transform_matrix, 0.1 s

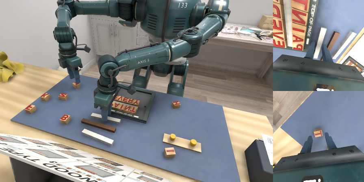R 398 -369 841, -1 -1 -100, 41 91 -1, 42. L 543 -132 813, 10 -7 -99, 99 5 9, 25. Base. Camera 894 75 1248, -76 -20 -61, -29 96 5
right matrix: -0.913 0.407 -0.007 0.398 0.407 0.913 -0.011 -0.369 0.002 -0.013 -1.000 0.841; gripper: 0.042
left matrix: -0.040 0.995 0.096 0.543 0.997 0.046 -0.067 -0.132 -0.071 0.093 -0.993 0.813; gripper: 0.025
base: 0.000 0.000 0.000

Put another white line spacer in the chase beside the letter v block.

right matrix: -0.913 0.407 -0.007 0.398 0.407 0.913 -0.011 -0.369 0.001 -0.013 -1.000 0.842
left matrix: -0.039 0.994 0.099 0.544 0.997 0.046 -0.068 -0.134 -0.072 0.096 -0.993 0.807; gripper: 0.013
